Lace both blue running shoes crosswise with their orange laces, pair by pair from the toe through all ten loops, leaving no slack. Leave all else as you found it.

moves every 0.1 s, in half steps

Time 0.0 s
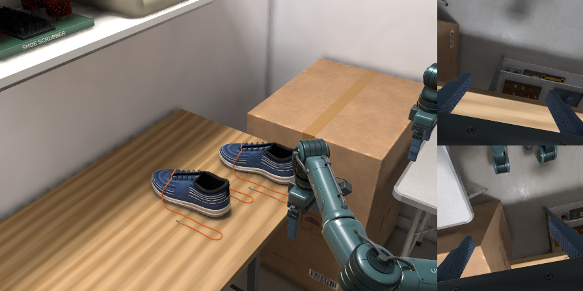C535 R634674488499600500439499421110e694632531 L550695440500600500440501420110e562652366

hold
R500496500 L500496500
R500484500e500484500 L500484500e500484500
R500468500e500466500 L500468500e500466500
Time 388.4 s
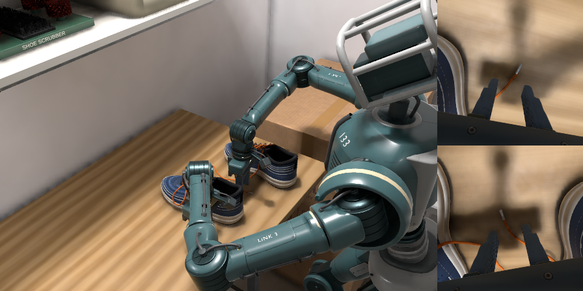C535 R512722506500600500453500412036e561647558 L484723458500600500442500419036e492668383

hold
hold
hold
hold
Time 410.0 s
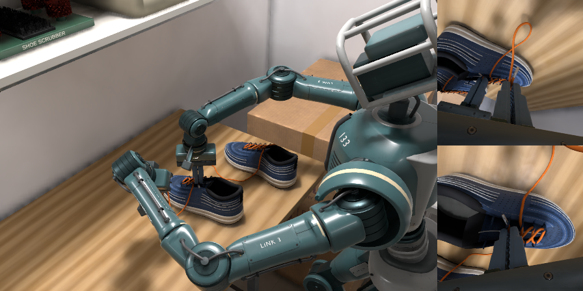C535 R479703492500600509400500499002e541641528 L458689469522579557403511522002e492665381

R500500500500500500510
R500500500500500500506
hold
hold
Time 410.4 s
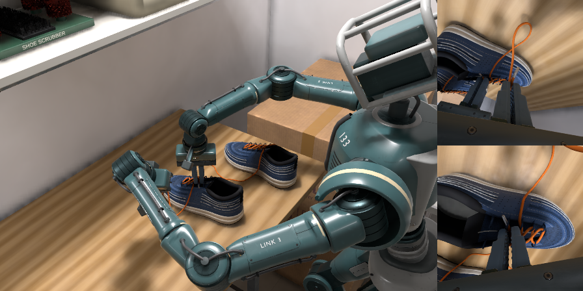C535 R479703492500600509400500499006e541641528 L458689469522579557403511522002e492665381

R500498500
R500488500
R500482502506498501500
R497484506516492501500
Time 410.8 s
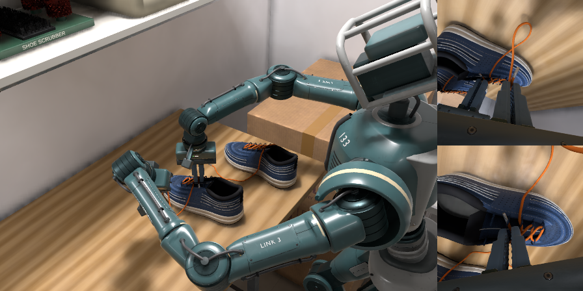C535 R479701492500599510400500499006e541640528 L458689469522579557403511522002e492665381

R495490507524486502500
R494492509530484504500
R497494508526486503505
R497496504514492501500
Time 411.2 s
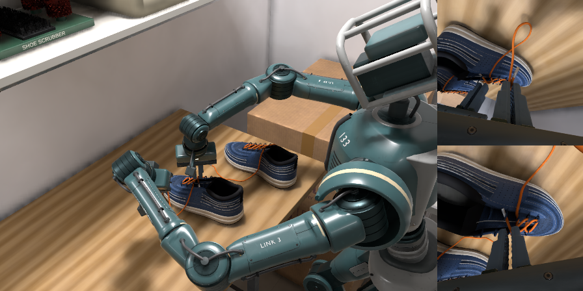C535 R478699494496596529401500488007e540637522 L458689469522579557403511522002e492665381

hold
hold
hold
hold
